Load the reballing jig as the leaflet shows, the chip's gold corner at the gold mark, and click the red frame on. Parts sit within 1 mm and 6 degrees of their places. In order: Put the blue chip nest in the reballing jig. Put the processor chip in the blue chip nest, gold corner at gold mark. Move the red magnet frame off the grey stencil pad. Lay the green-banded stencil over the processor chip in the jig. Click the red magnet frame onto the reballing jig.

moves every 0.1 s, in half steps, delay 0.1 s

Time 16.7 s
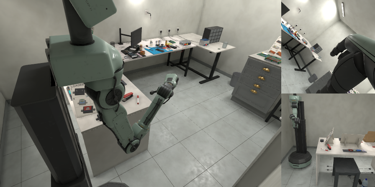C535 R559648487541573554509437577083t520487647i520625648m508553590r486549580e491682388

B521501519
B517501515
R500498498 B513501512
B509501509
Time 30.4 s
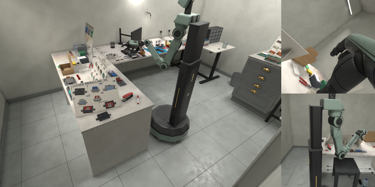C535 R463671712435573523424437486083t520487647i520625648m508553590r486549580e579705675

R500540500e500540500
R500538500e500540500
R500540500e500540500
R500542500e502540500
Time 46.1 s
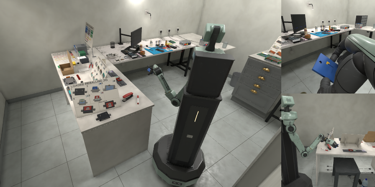C535 R526705637454574550545470584027t522525629i522589631m508554575r486551568e593734547

B499501567
B499501568
B499501569
B499501569
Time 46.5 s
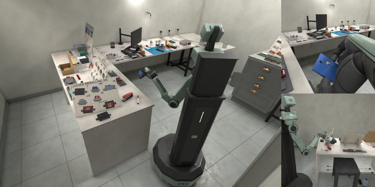C535 R501705614445574539526470592027t522525629i522589631m508554575r486551568e586734540

B499501568
B499501567
B499501565
B499502564
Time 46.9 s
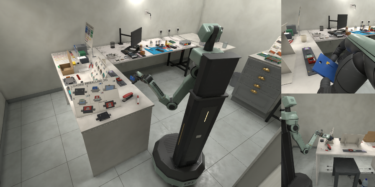C535 R481705586438574527506470595027t522525629i522589631m508554575r486551568e580734532

B498502562
B498502559
B499502558
B499502555
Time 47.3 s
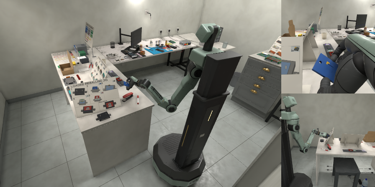C535 R469705558434574515488470595027t522525629i522589631m508554575r486551568e576734524

B499502551
B499502548
B499502543
B499502539
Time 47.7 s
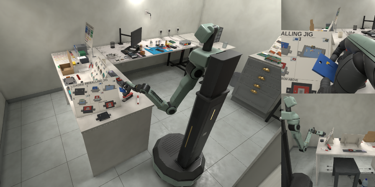C535 R463705534432574504473470592028t522525629i522589631m508554575r486551568e574734517

B499502536
R500500502 B499502532
B499502527
B499502522
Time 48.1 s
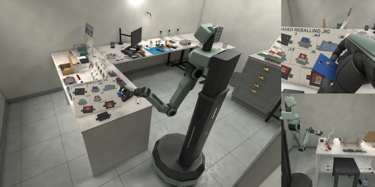C535 R461705517432574497464470588028t522525629i522589631m508554575r486551568e574734512

B500502517
R502498502 B500502512
B500502506
hold
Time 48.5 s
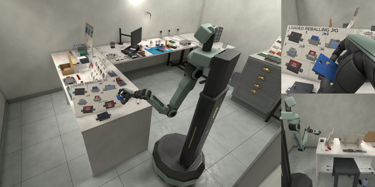C535 R461705510433574494460470587028t522525629i522589631m508554575r486551568e574734511

R500500500
hold
hold
R492510497501500494500 B500500500
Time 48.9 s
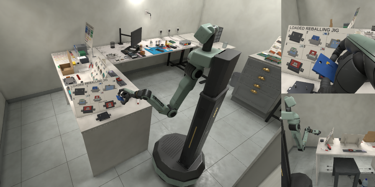C535 R461705509433574493459470586028t522525629i522589631m508554575r486551568e574734510

R482524495500500486500
R473536492502500476500
R465546491502500470500
R461550490503500468500
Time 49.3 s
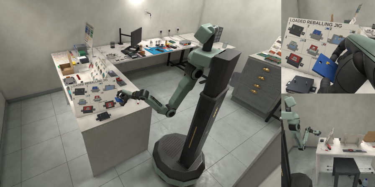C535 R457712508443582494456475586028t522525629i522589631m508554575r486551568e566731508

R461552488503500468500
R461552488503500468500
R461552488503500468500
R461552488501500468500
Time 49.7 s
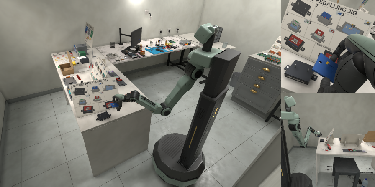C535 R449725505465594496451485586028t522525629i522589631m508554575r486551568e554724506

R459552488501500468500
R463548491502500470500
R467542491502500474500
R477532493501500482500
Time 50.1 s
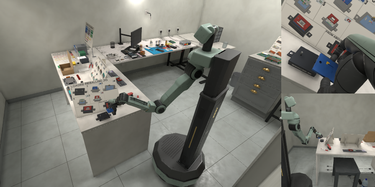C535 R442737503489599498449496586028t522525629i522589631m508554575r486551568e541714503

R486518496501500490500
R494508497501500496500
hold
hold
